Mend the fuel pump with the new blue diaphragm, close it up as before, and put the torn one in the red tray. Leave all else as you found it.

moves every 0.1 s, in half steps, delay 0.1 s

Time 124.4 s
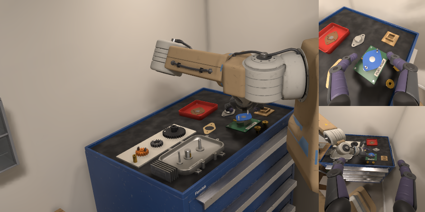C523 R611578519437550559568500573126t500426646i500574647e699508474 L564643561514561578598499482072t500545647i500456647e502571501

hold
hold
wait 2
L504496498
hold
L504496498
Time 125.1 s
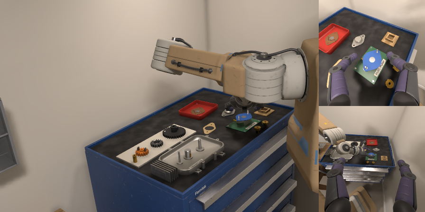C523 R610578519437550559568500573126t500426646i500574647e698508474 L564642561514561578598499482072t500545647i500456647e502571501

hold
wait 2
Lt500504501i500495501
Lt500514502i500486502
Lt500523501i500476501
Lt500521499i500475498
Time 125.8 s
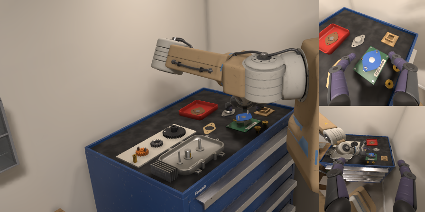C523 R610578519437550559568500573126t500426646i500574647e698508474 L564642561514561578598499482090t500554648i500448649e502571501

Lt500517497
Lt500509498
Lt500504499
hold
L502496496500500502500t500494500i500506500
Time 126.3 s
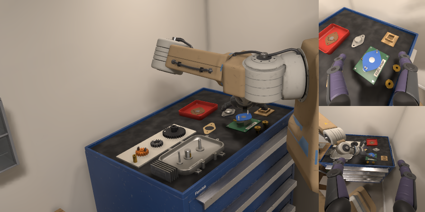C523 R610578519437550559568500573126t500426646i500574647e698508474 L564642561514561578598499482126t500575646i500427646e502571501

L494486498492502504500t500487500i500512500
L482476499482502507500t500488500i500512500
L458476502467502511500t500490500i500511500
L436484501455504514500t500493500i500511500
L420490500447506516500t500495500i500512500
